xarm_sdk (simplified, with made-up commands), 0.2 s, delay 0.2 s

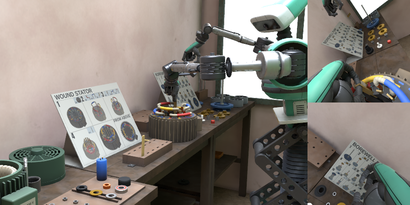R 501 -473 1064, -12 3 -99, 96 -26 -12, 12, tips 18 28 107, 17 67 107, 7 43 74, -10 40 65, -22 39 59. L 542 -105 911, 3 -13 -99, -9 99 -14, 0, tips 18 -36 106, 19 -51 108, 7 -45 64, -10 -42 58, -22 -41 52. Base. Camera 260 1711 1250, 21 -96 -18, -98 -21 1
right.set_servo_cartesian([501.3, -473.2, 1064.2, -172.8, 0.1, 74.7])
right.set_gripper_position(105)
right.move_thumb(17.6, 28.1, 106.6)
right.move_index(17.3, 66.7, 107.3)
right.move_middle(6.6, 43.1, 73.7)
right.move_ring(-9.6, 40.2, 65.5)
right.move_little(-21.5, 39.2, 59.2)
left.set_servo_cartesian([541.6, -104.9, 911.3, -172.2, 1.0, -174.4])
left.set_gripper_position(0)
left.move_thumb(17.5, -36.4, 105.7)
left.move_index(19.4, -51.5, 107.9)
left.move_middle(6.8, -44.5, 64.1)
left.move_ring(-10.3, -41.7, 57.6)
left.move_little(-21.6, -41.2, 52.0)
base.move(0.0, 0.0, 0.0)

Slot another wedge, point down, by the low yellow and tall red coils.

right.set_servo_cartesian([501.1, -473.3, 1064.4, -172.9, 0.1, 74.7])
right.set_gripper_position(107)
right.move_thumb(17.1, 27.7, 106.7)
right.move_index(17.2, 66.6, 107.3)
right.move_middle(6.6, 43.2, 73.6)
right.move_ring(-9.6, 40.2, 65.3)
right.move_little(-21.3, 39.2, 58.9)
left.set_servo_cartesian([540.8, -105.2, 909.9, -172.2, 1.0, -174.4])
left.set_gripper_position(5)
left.move_thumb(17.4, -33.8, 106.1)
left.move_index(19.2, -54.0, 108.4)
left.move_middle(6.9, -44.6, 64.1)
left.move_ring(-10.5, -41.9, 57.5)
left.move_little(-21.0, -40.3, 52.5)
